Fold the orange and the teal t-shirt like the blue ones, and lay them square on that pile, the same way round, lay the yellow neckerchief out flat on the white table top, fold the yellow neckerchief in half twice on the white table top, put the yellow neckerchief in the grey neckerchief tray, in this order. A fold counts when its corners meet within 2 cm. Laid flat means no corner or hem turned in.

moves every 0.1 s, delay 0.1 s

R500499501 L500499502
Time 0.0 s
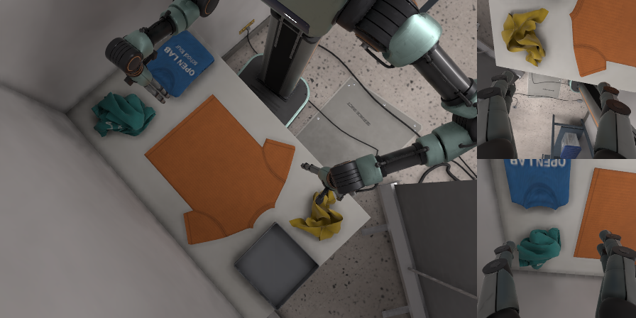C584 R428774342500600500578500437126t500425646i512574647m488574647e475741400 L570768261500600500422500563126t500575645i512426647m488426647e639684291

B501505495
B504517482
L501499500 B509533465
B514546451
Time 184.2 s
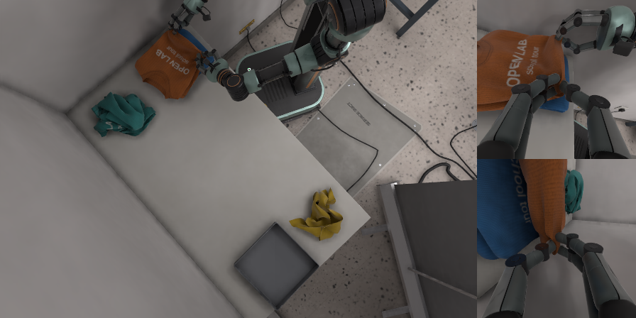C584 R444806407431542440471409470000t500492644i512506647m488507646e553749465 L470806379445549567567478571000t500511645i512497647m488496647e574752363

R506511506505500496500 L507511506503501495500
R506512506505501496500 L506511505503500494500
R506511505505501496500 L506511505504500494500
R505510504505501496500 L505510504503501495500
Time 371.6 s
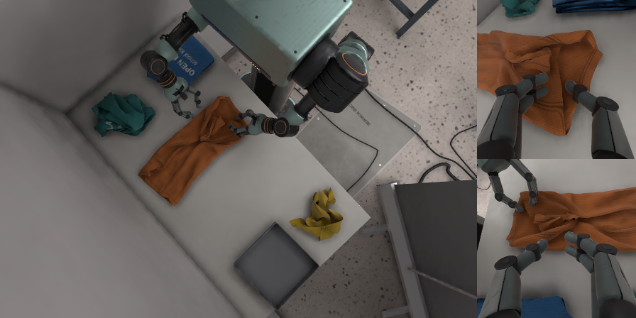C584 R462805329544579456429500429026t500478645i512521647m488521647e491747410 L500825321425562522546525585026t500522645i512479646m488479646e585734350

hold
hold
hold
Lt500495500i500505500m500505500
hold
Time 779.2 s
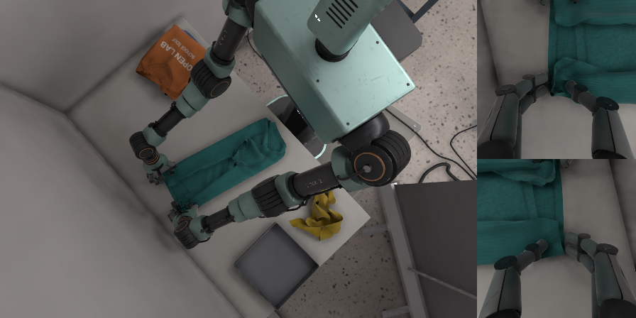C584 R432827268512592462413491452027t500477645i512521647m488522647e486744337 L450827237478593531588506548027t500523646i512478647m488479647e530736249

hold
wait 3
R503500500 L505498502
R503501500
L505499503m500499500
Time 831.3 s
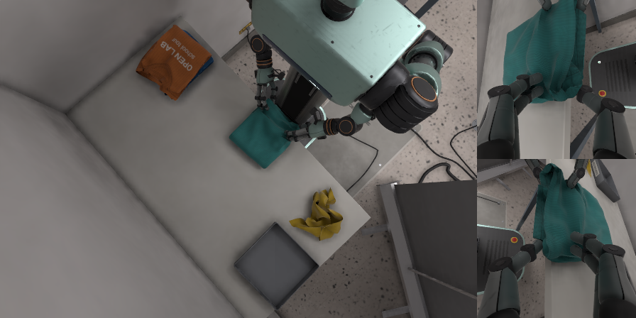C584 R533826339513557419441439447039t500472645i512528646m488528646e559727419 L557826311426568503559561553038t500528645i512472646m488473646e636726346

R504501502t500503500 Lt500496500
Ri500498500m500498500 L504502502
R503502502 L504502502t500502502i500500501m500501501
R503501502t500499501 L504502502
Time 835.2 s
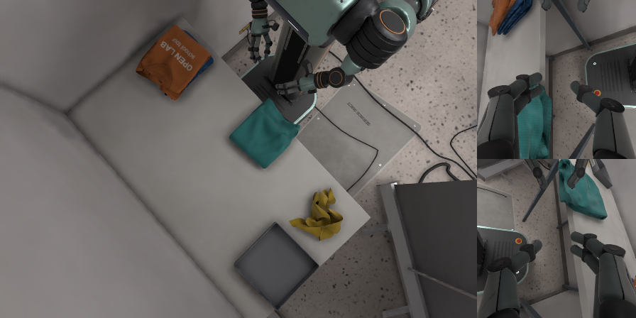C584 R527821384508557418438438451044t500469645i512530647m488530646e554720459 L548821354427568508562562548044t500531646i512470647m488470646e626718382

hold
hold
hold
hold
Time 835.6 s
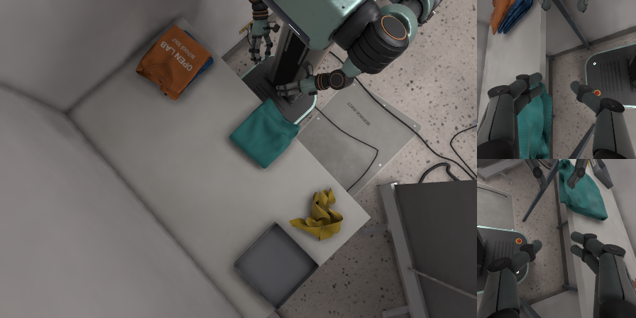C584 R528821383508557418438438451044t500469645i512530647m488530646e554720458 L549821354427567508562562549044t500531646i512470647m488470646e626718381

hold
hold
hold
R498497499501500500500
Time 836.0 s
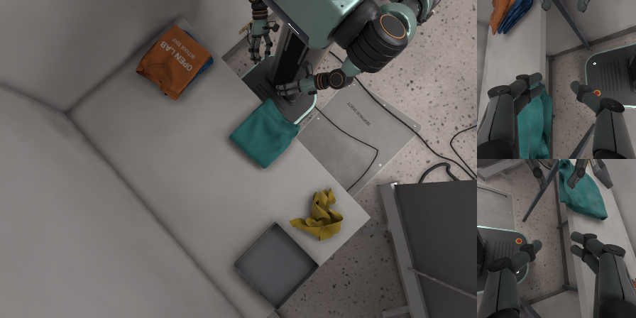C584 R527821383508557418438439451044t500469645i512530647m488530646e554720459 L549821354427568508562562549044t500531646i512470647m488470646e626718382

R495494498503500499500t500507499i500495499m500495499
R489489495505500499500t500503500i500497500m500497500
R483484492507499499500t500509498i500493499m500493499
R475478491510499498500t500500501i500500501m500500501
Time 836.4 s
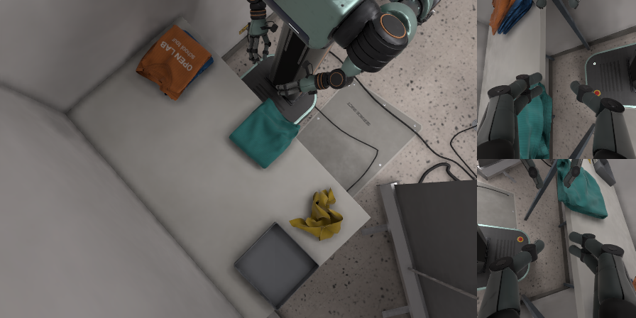C584 R525818382508561421438441448037t500473645i512527646m488527646e555719458 L549821354427568508562562549044t500531646i512470647m488470646e626718382

R469475492513500498500t500499501
R464476494513501500500
R462478495513503502500t500498500i500501500m500501500
R461480497512504504500
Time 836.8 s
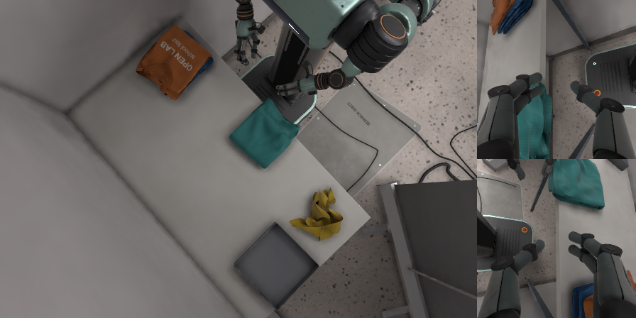C584 R512809380509573433437452439037t500473646i512527647m488527647e556717458 L549821354427568508562562549044t500531646i512470647m488470646e626718382

R460482499511505506500
R460485502510505507500
R459486503510505507500
R459487507510505507500
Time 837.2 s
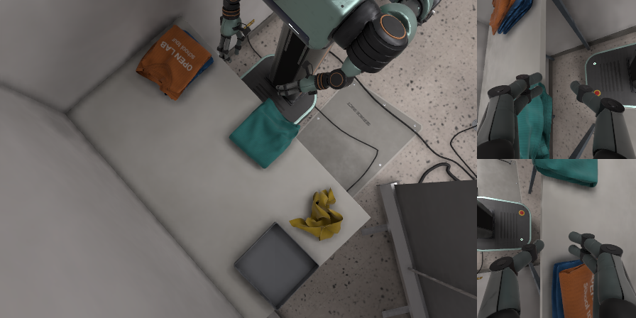C584 R496802380499583444437456436038t500472645i512527647m488527647e554721457 L549821354427568508562562549044t500531646i512470647m488470646e626718382

R460490511511505507500
R463494517510505509500
R466498522508506512500
R469504526507507514500
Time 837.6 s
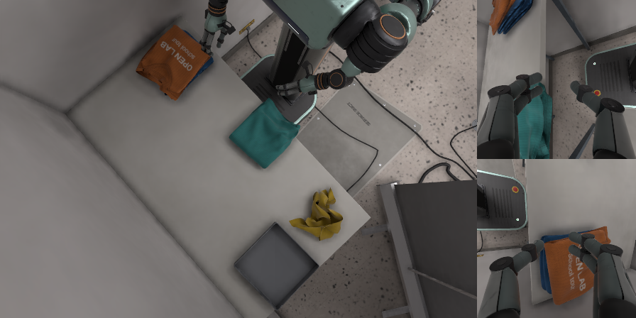C584 R479798386485589457437458435038t500472645i512527647m488527647e545726462 L549821354427568508562562549044t500531646i512470647m488470646e626718382

R470507527506507515500
R471511528505506515500
R474513527505506514500
R478514523504505512500
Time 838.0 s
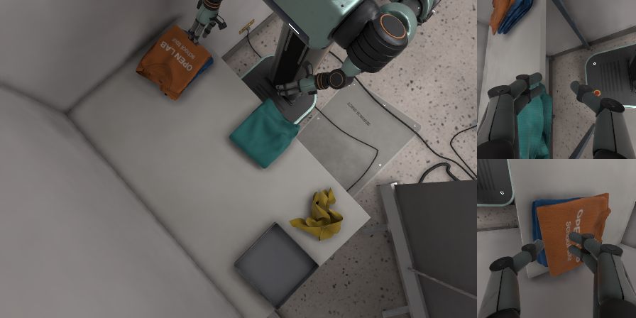C584 R467802397464587466441450437038t500472645i512527647m488527647e537723472 L549821354427568508562562549044t500531646i512470647m488470646e626718382

R483513517503504510500
R489510512502502506500
R494506507502502504500
R497503503
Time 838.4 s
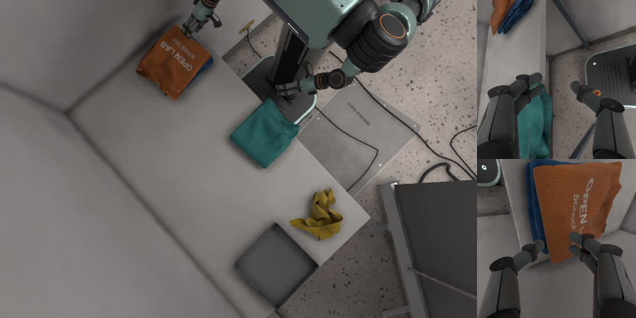C584 R460806404453583471444446437038t500472645i512527647m488527647e533722476 L549821354427568508562562549044t500531646i512470647m488470646e626718382

R499501500
hold
hold
hold
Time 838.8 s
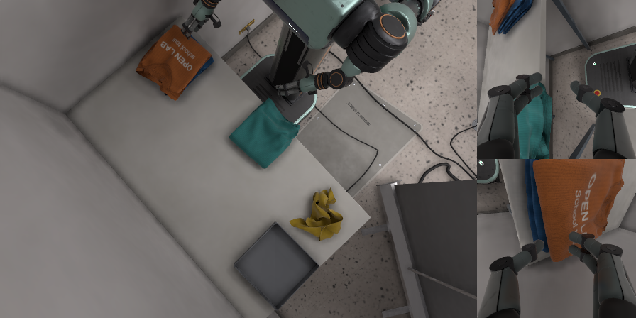C584 R460807405451583472444446438038t500472645i512527647m488527647e534723475 L549821354427568508562562549044t500531646i512470647m488470646e626718382

hold
R498499499
hold
hold
R499500499
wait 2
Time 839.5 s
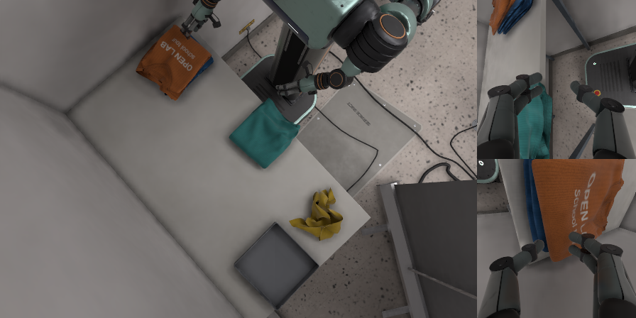C584 R459807405451583472444446438038t500472645i512527647m488527647e533723475 L549821354427568508562562549044t500531646i512470647m488470646e626718382

hold
R499502499
R499505499
R499508498
R498509497
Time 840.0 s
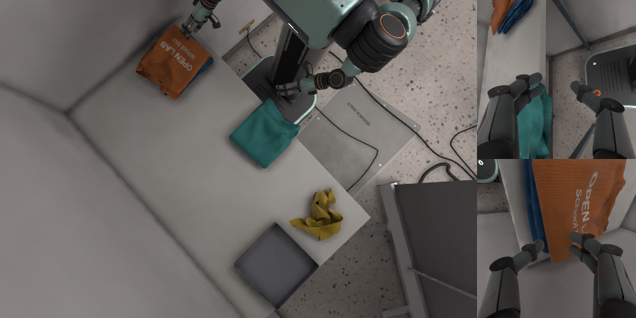C584 R459808405451583472444446438038t500472645i512527647m488527647e533723475 L549821354427568508562562549044t500531646i512470647m488470646e626718382

R497510497
R496509496
R495508496
R494507494
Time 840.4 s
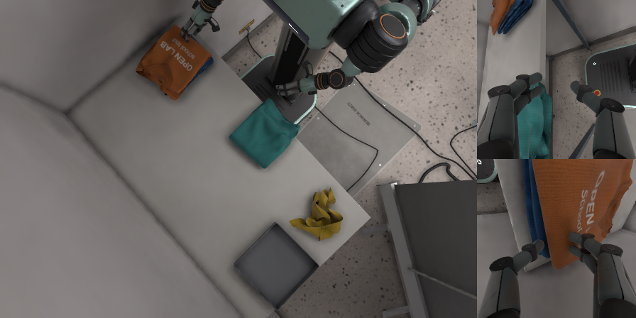C584 R458812403451583472444446438038t500472645i512527647m488527647e533726472 L549821354427568508562562549044t500531646i512470647m488470646e626718382

R494505493
R496504494
R497502496
R498501498
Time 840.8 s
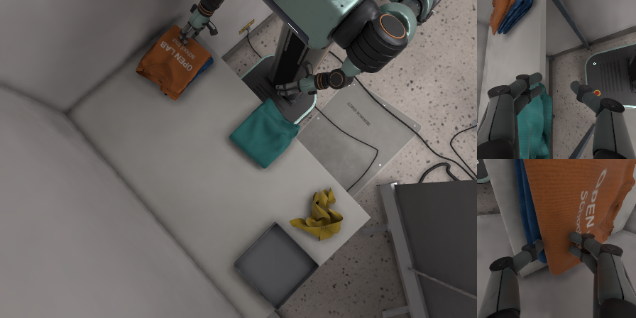C584 R456814401451583472444446438038t500472645i512527647m488527647e532730470 L549821354427568508562562549044t500531646i512470647m488470646e626718382

hold
hold
Rt500502500i500497500m500497500
R499501499t500505500i500495500m500495500
R499502499i500495500
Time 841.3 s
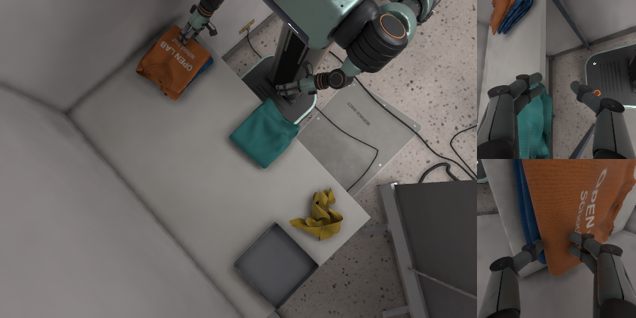C584 R456814401451583472444446438036t500472645i512526647m488526647e532730469 L549821354427568508562562549044t500531646i512470647m488470646e626718382

R499502499t500504500i500495500m500495500
R499502498t500504500i500495500m500495500
R498503498t500504500i500495500m500495500
R498503498t500504500i500495500m500495500
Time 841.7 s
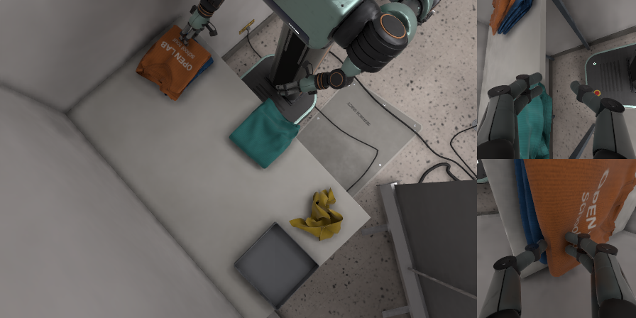C584 R456815401451583472444446437025t500478645i512520647m488520647e532730469 L549821354427568508562562549044t500531646i512470647m488470646e626718382

R498503498t500504501i500495500m500495500
R498503498t500503501i500495500m500495500
R498503498t500503501i500494500m500494500
R498503499t500504501i500494500m500494500
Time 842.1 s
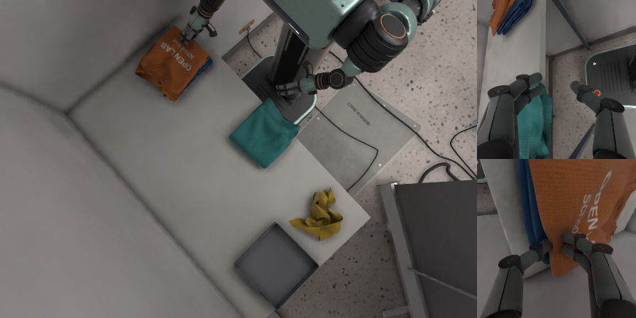C584 R455816401451583472444446437014t500484645i512515647m488516647e532731468 L549821354427568508562562549044t500531646i512470647m488470646e626718382

R498504499t500504501i500494500m500494500
Rt500504500i500494499m500493499
Rt500505500i500493499m500493499
Rt500505500i500493499m500493499
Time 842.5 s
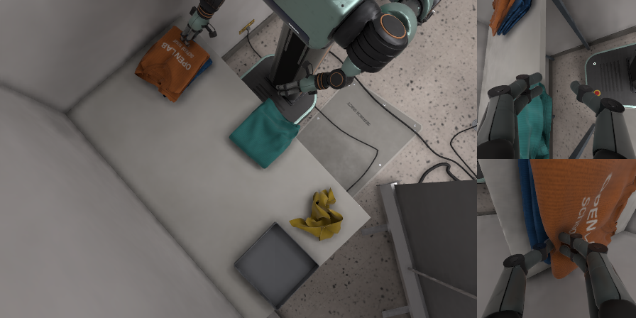C584 R455817401451583472444446438005t500489645i512510647m488511648e532732468 L549821354427568508562562549044t500531646i512470647m488470646e626718382

Rm500493499
Rt500501500i500493499m500492499
Ri500492499m500497498
Rt500503499i500497499m500495498
Rt500514494i500489494m500487494
Rt500524487i500481489m500479490
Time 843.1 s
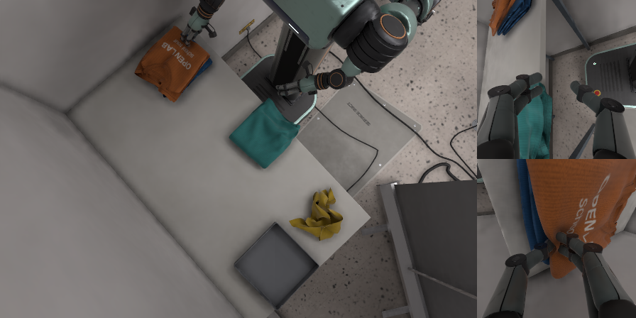C584 R455817400451582471444445438001t500490646i512507648m488509648e531732468 L549821354427568508562562549044t500531646i512470647m488470646e626718382

Rt500530481i500475486m500473486
hold
hold
Rm500476487
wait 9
R501501500
R501499500
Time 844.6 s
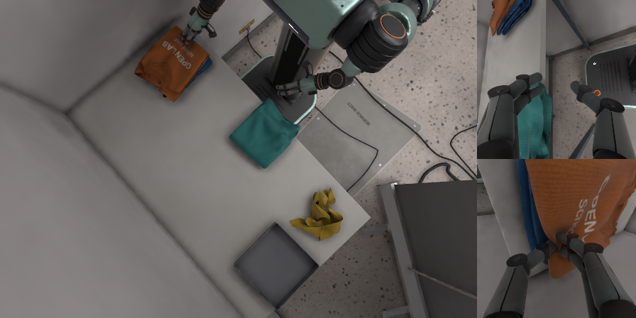C584 R455817400451582471444445438000t500493645i512506647m488507647e532732468 L549821354427568508562562549044t500531646i512470647m488470646e626718382

R501497501
R502495501
R503494502
R505494502
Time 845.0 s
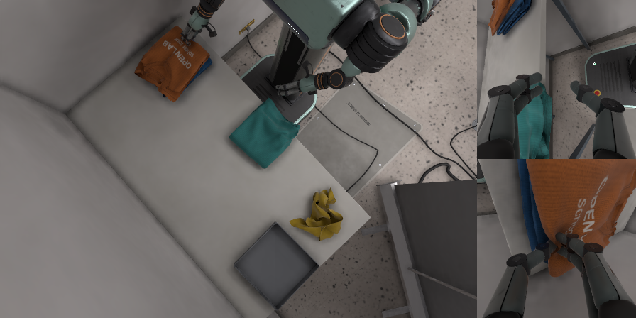C584 R455815401451583472444446438000t500493645i512506647m488507647e532731469 L549821354427568508562562549044t500531646i512470647m488470646e626718382

R506496503
R507497503
R506498503
R506499502
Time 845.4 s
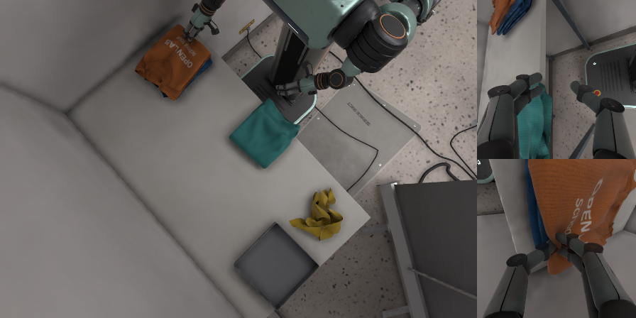C584 R458814402451583472444446437000t500493645i512506647m488507647e534728470 L549821354427568508562562549044t500531646i512470647m488470646e626718382

R507499503
R507499503
R505500502
R503500501
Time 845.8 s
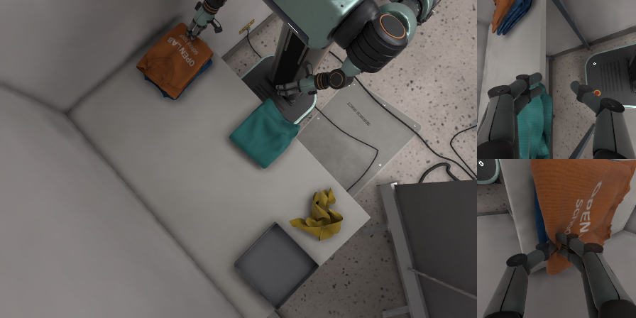C584 R461813403451583472444446437000t500493645i512506647m488507647e536726470 L549821354427568508562562549044t500531646i512470647m488470646e626718382

hold
hold
hold
R500500500t500524486i500480489m500479489
R500501500t500507494i500496495m500495495
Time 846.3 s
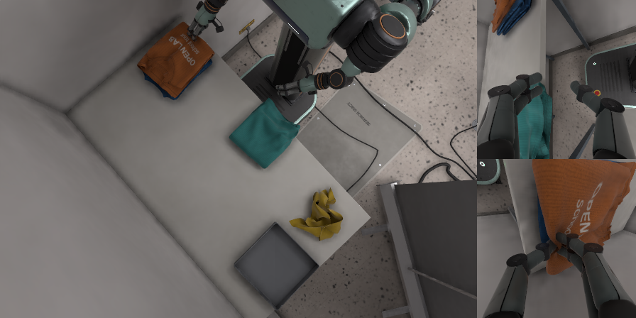C584 R462813404451583472444446438000t500493645i512506647m488507647e537726470 L549821354427568508562562549044t500531646i512470647m488470646e626718382

R501501501t500488500i500514499m500513499
R501500501t500480501i500520500m500519500
R502499501t500478502i500521501m500521501
R502498501t500486501i500513501m500513501
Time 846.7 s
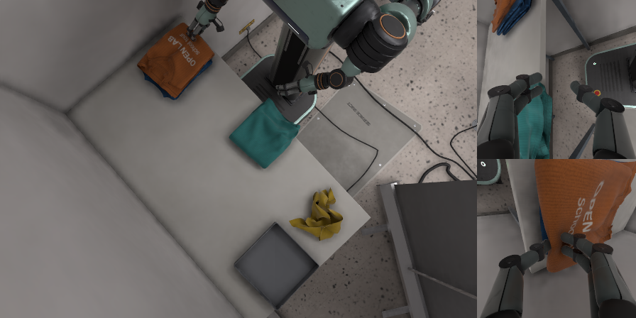C584 R462814405451583472444446438021t500481645i512518646m488518646e537725471 L549821354427568508562562549044t500531646i512470647m488470646e626718382

R502498502t500495500i500505500m500505500
R502498502t500501500
R503497502i500499500m500499500
R503496502t500501500
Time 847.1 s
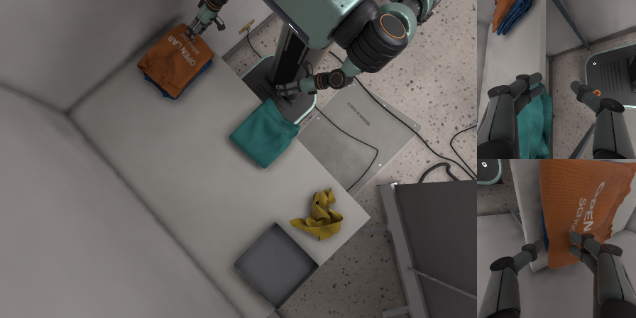C584 R463813406451583472444446438037t500472646i512527647m488527647e538724471 L549821354427568508562562549044t500531646i512470647m488470646e626718382

R503495502
R502494502
R502493502
R502490501
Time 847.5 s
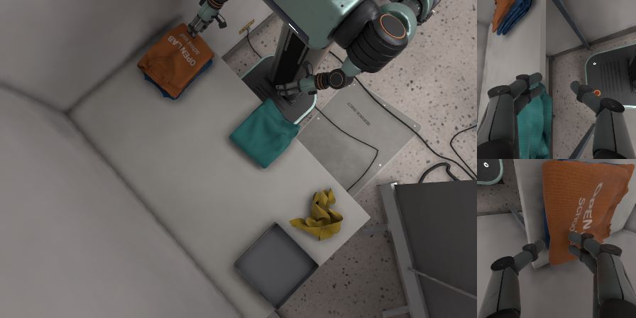C584 R465811407451583472444446437036t500473646i512526647m488526647e539722473 L549821354427568508562562549044t500531646i512470647m488470646e626718382

R501484500
R500479500
R497478498503500497500
R494480495505499494500
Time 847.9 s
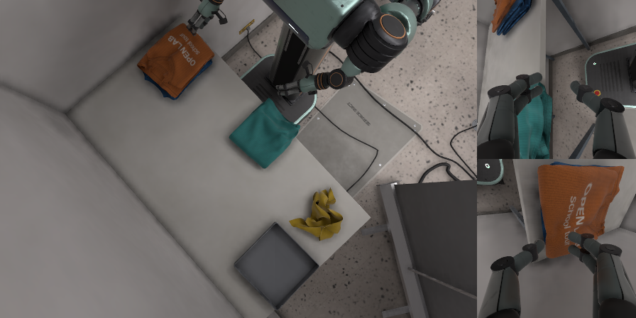C584 R465804407452583472444446437036t500473646i512526647m488526647e539718476 L549821354427568508562562549044t500531646i512470647m488470646e626718382

R494488495504499495500
R497496498
hold
hold
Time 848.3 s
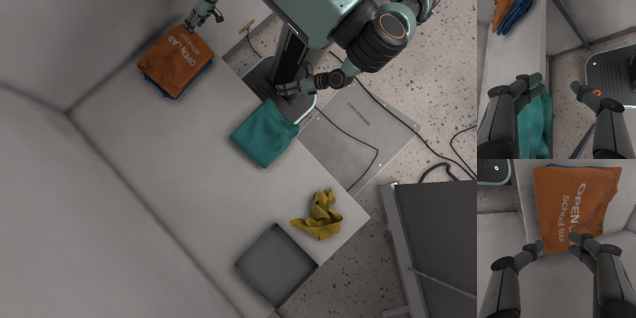C584 R464800406456587475442452435036t500473646i512526647m488526647e534719478 L548821354427568508562562549044t500531646i512470647m488470646e626718382

R490495492503499495500
R480490484506499491500
R471488479508498489500
R471491479508498489500
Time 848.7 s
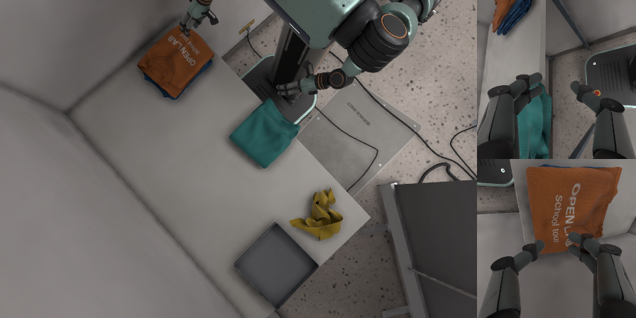C584 R459798403464591480439460432036t500473646i512526647m488526647e526724478 L549821354427568508562562549044t500531646i512470647m488470646e626718382

R471492478507498490500
R472494478507499490500
R473497480508499490500
R474498480509499489500
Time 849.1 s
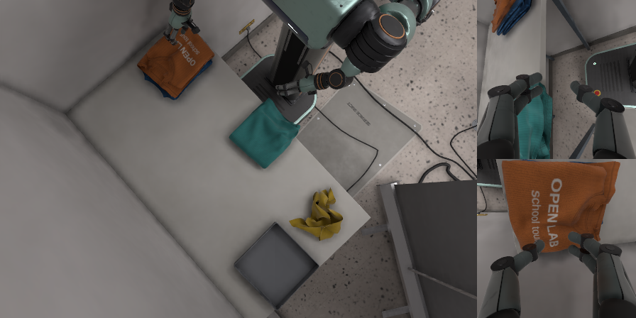C584 R447795394478597489436477427036t500473646i512526647m488526647e507740469 L548821354427568508562562549044t500531646i512470647m488470646e626718382

R475500482509500489500
R475501481509500489500
R475503481509500489500
R475503481509500489500
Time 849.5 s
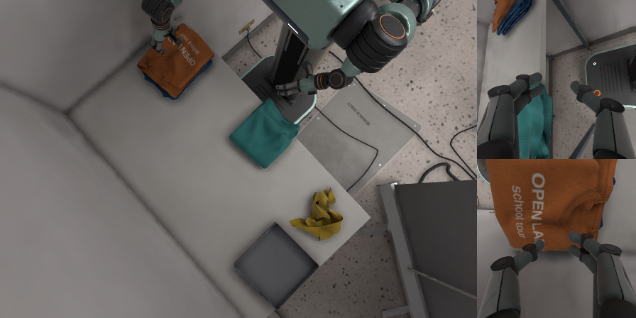C584 R437796387493600501434496425036t500473646i512526647m488526647e492752449 L548821354427568508562562549044t500531646i512470647m488470646e626718382

R474505481509500489500
R475505482508500489500
R481505487506500492500
R492503494
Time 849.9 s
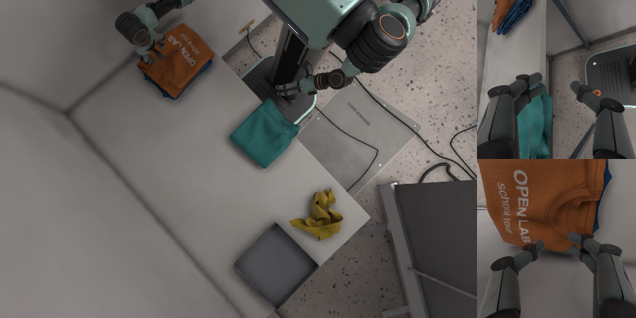C584 R427798380509599513435516425036t500473646i512526647m488526647e479755428 L548821354427568508562562549044t500531646i512470647m488470646e626718382

R499501499
hold
hold
hold
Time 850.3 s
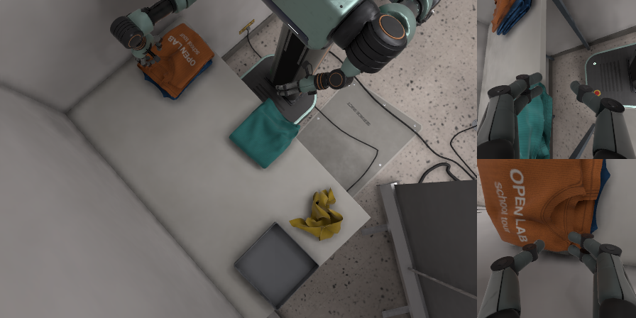C584 R426798379510598514435518426036t500473646i512526647m488526647e477754424 L548821354427568508562562549044t500531646i512470647m488470646e626718382

R500500500500499501500t500504500i500496500m500496500
R500501500500497501500t500507498i500494499m500494499
R500502500500493501500t500503500i500497500m500497500
R501503500500489502500t500508497i500493498m500493498
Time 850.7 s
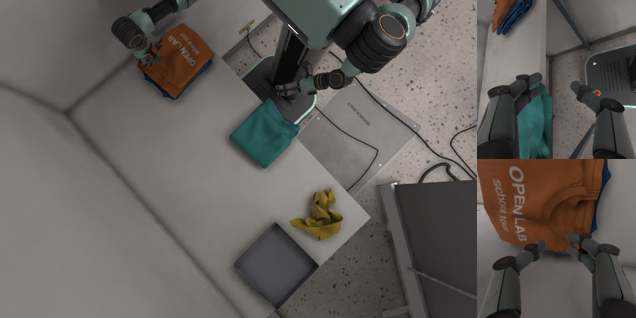C584 R426799379509599515438517424028t500477645i512522646m488522646e477755425 L548821354427568508562562549044t500531646i512470647m488470646e626718382

R501504501500486503500t500499501i500501500m500500501
R501505501501485503500i500501500m500501500
R500506501501485503500
R501506501501484503500m500501500
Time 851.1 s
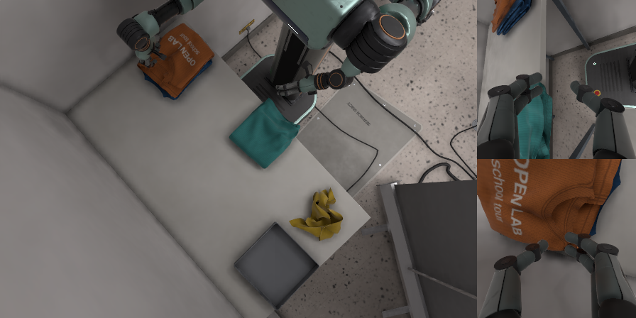C584 R426801379502599516453516413027t500478645i512521646m488521647e481756424 L548821354427568508562562549044t500531646i512470647m488470646e626718382

R501506501500484504500
R501506501500484504500
R501507501501484504500
R501507501501484503500
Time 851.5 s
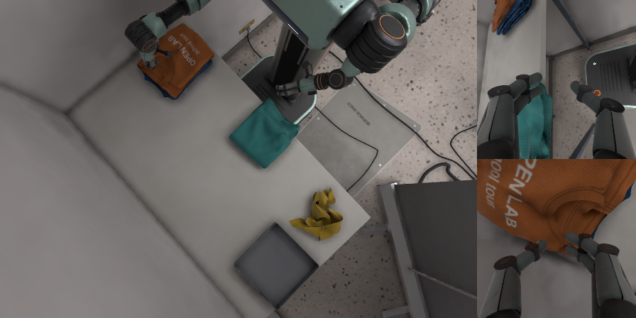C584 R426804380494598516473514405028t500477646i512522646m488522646e486756424 L548821354427568508562562549044t500531646i512470647m488470646e626718382

R501507501500484503500
R500507500500484503500
R501508500501484504500
R501508500501485503500
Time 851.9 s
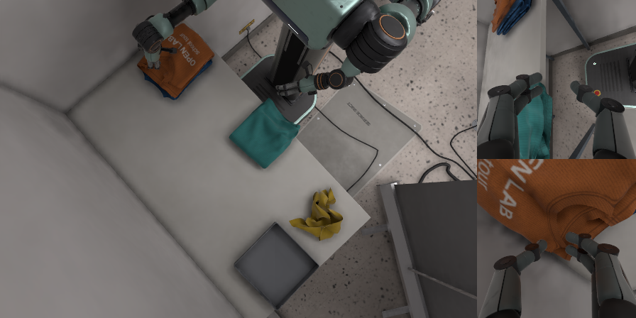C584 R426807380486598515495514401028t500477646i512522646m488522647e491757426 L548821354427568508562562549044t500531646i512470647m488470646e626718382

R501510501500490502500
R500511500500496501500
R500512500
R500511500
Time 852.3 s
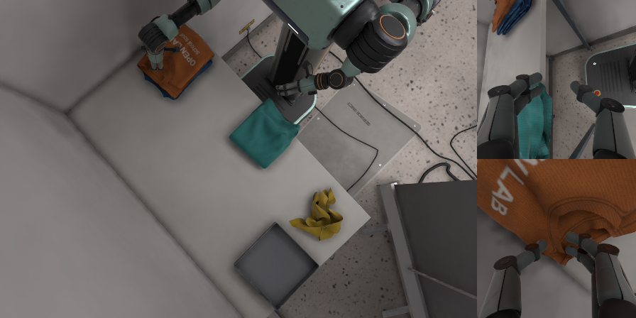C584 R426811380482597513507515401028t500477646i512522646m488522647e495757427 L548821354427568508562562549044t500531646i512470647m488470646e626718382

R500508500
R500504500
hold
hold
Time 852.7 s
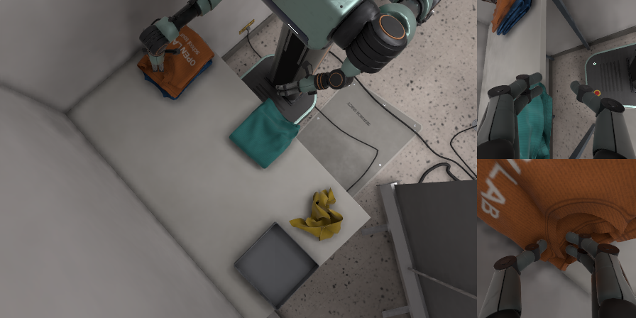C584 R426814380482597513506515401028t500477646i512522646m488522647e495757426 L548821354427568508562562549044t500531646i512470647m488470646e626718382

hold
hold
R501500500
R501499501
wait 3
R500500501t500505500i500496500m500495500
R500501502
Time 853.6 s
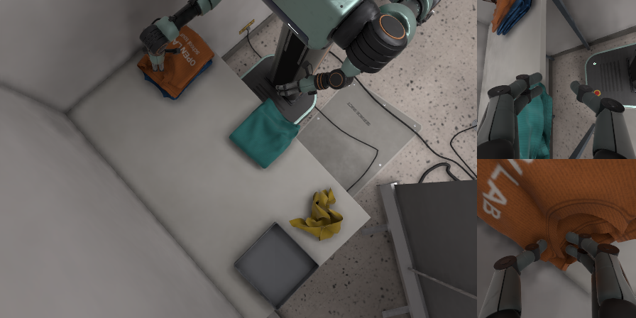C584 R426814380482597513506515401028t500477646i512522646m488522647e495757426 L548821354427568508562562549044t500531646i512470647m488470646e626718382

R500501502t500505500i500496500m500495500
R500501502t500505500i500496500m500495500
R500500502t500505500i500496500m500495500
R500500503t500505500i500496500m500495500
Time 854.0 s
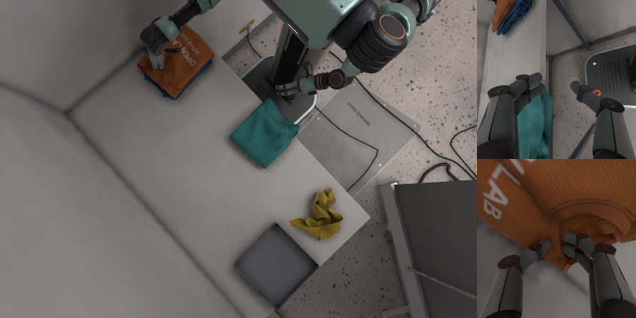C584 R426815381482597513506515401018t500482646i512518646m488517647e495757427 L548821354427568508562562549044t500531646i512470647m488470646e626718382

R500500503t500505500i500496500m500495500
R500500503t500505500i500496500m500495500
Rt500505500i500496500m500495500
R500499502t500505500i500496500m500495500
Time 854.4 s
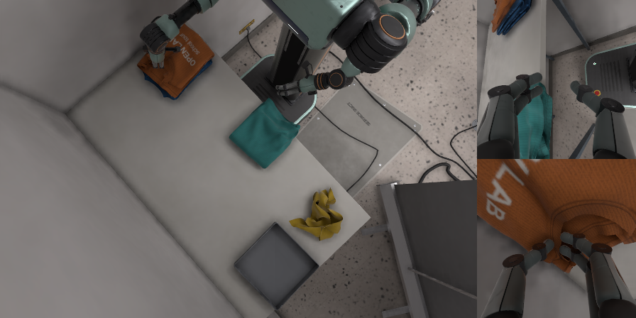C584 R426815382482597513506515401007t500488646i512513646m488511647e495757429 L548821354427568508562562549044t500531646i512470647m488470646e626718382

Rt500505500i500496500m500495500
R500500501t500505500i500496500m500495500
Rt500505500i500495500m500495500
Rt500505500i500495500m500494500
